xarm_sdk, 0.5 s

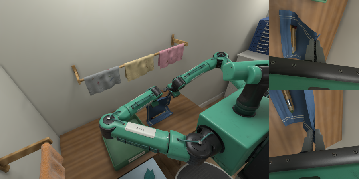R 571 -37 973, 47 0 -88, 88 -2 47, 6. L 570 165 987, 48 -1 -88, 88 -2 48, 2. Base. Camera -103 559 1730, 74 -32 -60, -48 -87 -13
right.set_servo_cartesian([570.5, -36.7, 972.6, 151.8, -0.5, 89.0])
right.set_gripper_position(48)
left.set_servo_cartesian([569.5, 165.2, 986.6, 151.3, 0.1, 88.4])
left.set_gripper_position(17)
base.move(0.0, 0.0, 0.0)

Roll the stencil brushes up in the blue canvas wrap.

right.set_servo_cartesian([550.8, -36.2, 984.8, 152.7, 0.1, 89.0])
right.set_gripper_position(38)
left.set_servo_cartesian([550.7, 166.0, 990.4, 152.6, 0.1, 88.4])
left.set_gripper_position(23)
